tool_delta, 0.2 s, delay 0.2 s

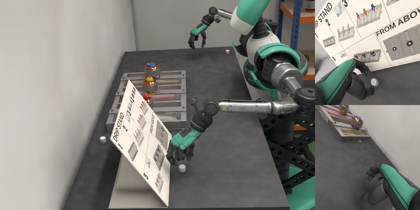R 189 759 2181, -2 100 2, -95 -1 -31, 42, tips 15 18 124, 23 76 126, 6 76 125, -10 40 66, -21 39 60. L 27 795 1094, 0 100 1, 95 0 31, 38, tips 15 -20 124, 24 -74 125, 6 -73 125, -10 -40 66, -21 -39 60. Base. Camera 845, -3 46 89, 100 7 0

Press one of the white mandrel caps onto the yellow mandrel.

R500500500500500500501t500500500i500500500m500500500r499500500l501500500 L500500511500500500501t500500500i500499500m500499500r500500500l500500500
